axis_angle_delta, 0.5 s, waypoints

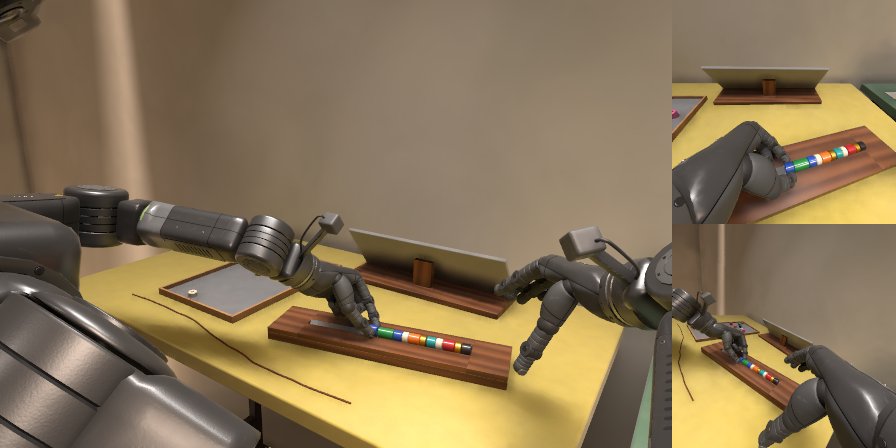R 546 -293 134, 1 58 -81, 81 47 35, 96, tips 15 -12 123, 21 106 124, 4 106 125, -13 107 122, -28 104 102. L 600 -55 37, 14 -59 -80, -97 -25 2, 6, tips 15 -30 125, 16 -59 126, 7 -44 71, -10 -41 63, -21 -39 57. Base. Camera -7 -450 407, 76 59 -27, 61 -79 0

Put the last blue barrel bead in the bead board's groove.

right position: 0.0 0.0 0.0
left position: 0.2 0.0 0.0; rotation: 0.98 0.20 -0.01 1.5; gripper: 0.4; thumb: 0.0 -0.1 -0.1; index: 0.0 0.2 0.0; middle: 0.0 0.0 0.0; ring: 0.0 0.0 0.0; little: 0.0 0.0 0.1
base: 0.0 0.0 0.0
